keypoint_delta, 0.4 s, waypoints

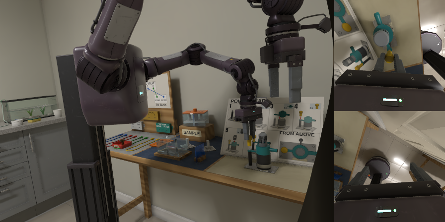R 265 66 525, 0 100 0, -11 0 -99, 110. L 322 279 923, 0 100 0, -88 0 -47, 23. Base. Camera 412, -1 15 99, 100 10 0

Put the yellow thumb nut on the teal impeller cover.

R500500500500500500500500500 L500516497521500514480500492 B500500500
